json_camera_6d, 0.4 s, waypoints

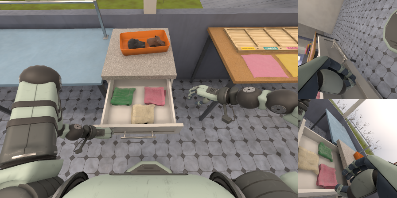R 201 5 559, -23 37 90, -75 -66 7, 22, tips 13 23 104, 17 57 105, 3 57 105, -10 57 102. L -222 203 697, 0 28 96, -100 0 0, 0, tips 12 -38 103, 18 -45 106, 3 -41 105, -10 -41 102. Base. Head 0 57. Camera 1475, 0 -54 -84
{"right": {"position": [0.201, 0.005, 0.559], "rotation": [-0.618, 0.660, -0.429, -0.751, -0.657, 0.072], "gripper": 0.022, "thumb": [0.013, 0.023, 0.104], "index": [0.017, 0.057, 0.105], "middle": [0.003, 0.057, 0.105], "ring": [-0.010, 0.057, 0.102]}, "left": {"position": [-0.222, 0.203, 0.697], "rotation": [0.004, 0.959, -0.283, -1.000, 0.004, 0.000], "gripper": 0.000, "thumb": [0.012, -0.038, 0.103], "index": [0.018, -0.045, 0.106], "middle": [0.003, -0.041, 0.105], "ring": [-0.010, -0.041, 0.102]}, "base": [0.000, 0.000, 0.000], "head": [0.000, 1.000]}

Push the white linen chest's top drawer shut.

{"right": {"position": [0.201, 0.005, 0.560], "rotation": [-0.618, 0.660, -0.428, -0.751, -0.657, 0.071], "gripper": 0.022, "thumb": [0.013, 0.022, 0.104], "index": [0.017, 0.057, 0.105], "middle": [0.003, 0.057, 0.105], "ring": [-0.010, 0.057, 0.102]}, "left": {"position": [-0.222, 0.171, 0.724], "rotation": [0.037, 0.982, -0.183, -0.999, 0.037, 0.000], "gripper": 0.000, "thumb": [0.012, -0.038, 0.103], "index": [0.018, -0.043, 0.105], "middle": [0.003, -0.041, 0.105], "ring": [-0.010, -0.042, 0.102]}, "base": [0.000, 0.000, 0.000], "head": [-0.001, 1.000]}
